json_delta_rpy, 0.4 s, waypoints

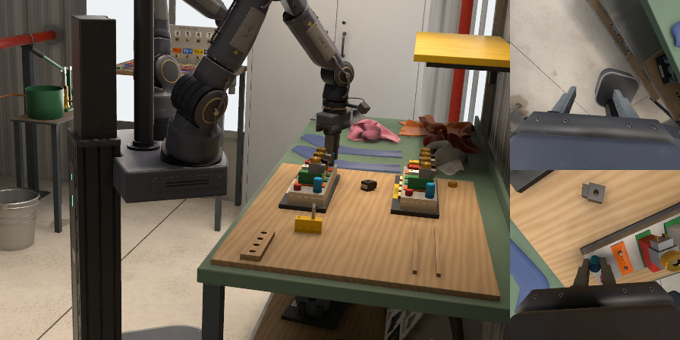R 430 -221 81, 0 0 -100, -82 -57 0, 19. L 336 360 168, 0 0 -100, 18 -98 0, 70. Base. Camera -491 -1883 562, 37 89 -27, 93 -38 4

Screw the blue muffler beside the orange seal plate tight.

{"right": {"position": {"x": -1.7, "y": 0.8, "z": 0.1}, "rotation": {"roll": -0.2, "pitch": 0.4, "yaw": -51.1}, "grip": 0.13}, "left": {"position": {"x": -0.3, "y": 0.2, "z": -0.2}, "rotation": {"roll": 0.4, "pitch": -0.1, "yaw": 0.0}}}
